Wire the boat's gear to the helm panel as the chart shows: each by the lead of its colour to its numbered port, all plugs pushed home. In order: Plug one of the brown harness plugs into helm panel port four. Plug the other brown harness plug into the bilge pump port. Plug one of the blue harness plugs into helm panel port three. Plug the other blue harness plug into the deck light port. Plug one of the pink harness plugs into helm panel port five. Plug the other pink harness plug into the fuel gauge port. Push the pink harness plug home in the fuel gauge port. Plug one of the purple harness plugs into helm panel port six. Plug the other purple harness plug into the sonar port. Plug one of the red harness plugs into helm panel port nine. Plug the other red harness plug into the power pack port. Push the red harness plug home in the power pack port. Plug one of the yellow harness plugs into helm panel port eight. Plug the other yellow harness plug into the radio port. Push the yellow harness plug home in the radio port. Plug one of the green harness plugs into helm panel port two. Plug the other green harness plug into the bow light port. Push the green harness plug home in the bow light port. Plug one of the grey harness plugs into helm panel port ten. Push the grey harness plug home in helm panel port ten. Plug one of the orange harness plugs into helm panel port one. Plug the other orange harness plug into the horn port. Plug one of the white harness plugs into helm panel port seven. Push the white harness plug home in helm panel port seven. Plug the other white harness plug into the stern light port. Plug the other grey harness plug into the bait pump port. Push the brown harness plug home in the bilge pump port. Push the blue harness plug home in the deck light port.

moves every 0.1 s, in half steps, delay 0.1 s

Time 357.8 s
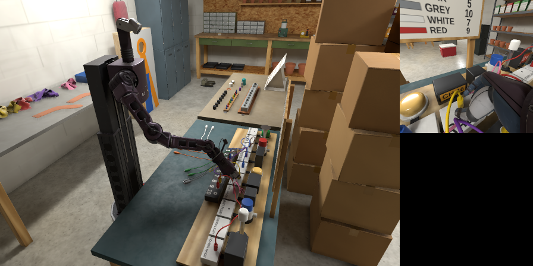C530 R544692481556580523535502406017t513518605i513559605m505537562r492534555l482533550e444645502

hold
Rt500501500
hold
R500498503
R505506503498500499500
R508512506
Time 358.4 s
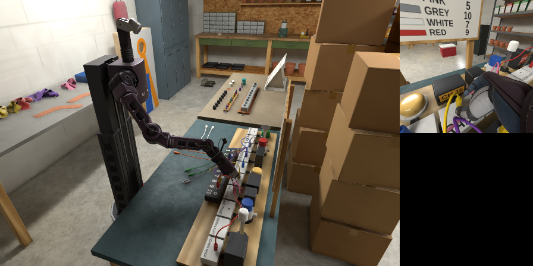C530 R544692481556580523535502406015t513520605i513559605m505537562r492534555l482533550e445645502

R510514507498500499500t499499499
R508510506
R502504504498500499500
hold
Rt500500501
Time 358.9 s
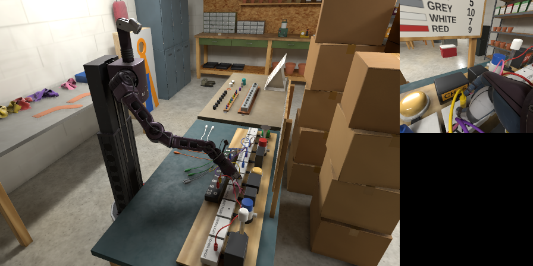C530 R546694482556580522535501406016t512519604i513559605m505537562r492534555l482533550e447645505

Rt501503501i500495500
Rt501504500
Rt500505500i500495500
Rt500505500i500495500
Ri500495500
